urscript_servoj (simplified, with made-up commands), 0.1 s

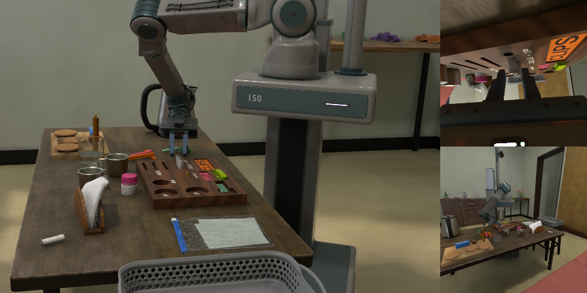R joints 84 90 -44 101 79 95 -19, 3 -321 63, 77 25 -58, -31 95 0, 26. Torso joints 438. Base. Camera 1535 203 512, -94 -24 -26, -26 96 4
servoj([1.4638, 1.5758, -0.7592, 1.7596, 1.3840, 1.6591, -0.3365])
rq_move(195)
set_torso([0.438])
set_base([0.000, 0.000, 0.0000])

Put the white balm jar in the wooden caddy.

servoj([1.3994, 1.5093, -0.8039, 1.8371, 1.3583, 1.6679, -0.3545])
set_torso([0.443])
set_base([0.000, 0.000, -0.0001])
